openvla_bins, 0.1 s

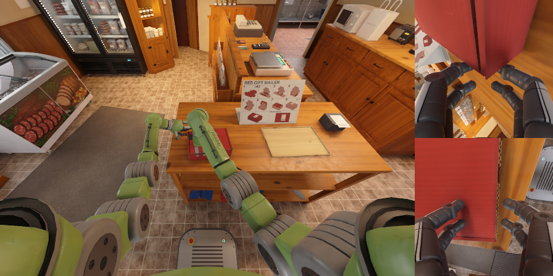R -41 57 781, -1 54 84, 13 83 -54, 57, tips 18 -37 147, 18 36 146, -18 36 146, -18 -40 146. L -111 -54 903, 66 12 74, -70 46 55, 26, tips 19 21 147, 18 -21 147, -18 -20 146, -18 21 146. Base. Head 0 52. Camera 1604, 0 -62 -79

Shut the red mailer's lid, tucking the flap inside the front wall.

128 129 129 128 128 128 121 128 127 128 128 128 128 128 128 128 128 128 128 128 128 128 128 128 128 52 128 128 128 128 128 128 128 128 128 128 128 128 128 128 128 128 128
